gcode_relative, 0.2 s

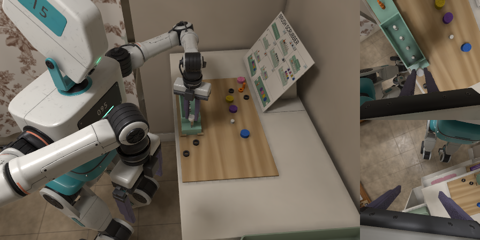R 400 -184 284, 0 0 -100, 0 100 0, 128. L 339 264 107, 0 0 -100, 99 12 0, 27. Base. Camera 641 -458 926, -30 61 -73, 91 42 -2

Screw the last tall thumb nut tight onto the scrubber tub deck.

T2 G91 G1 X-0.9 Y0.2 Z-3.5 A0.0 B0.0 C-0.5 S0.2
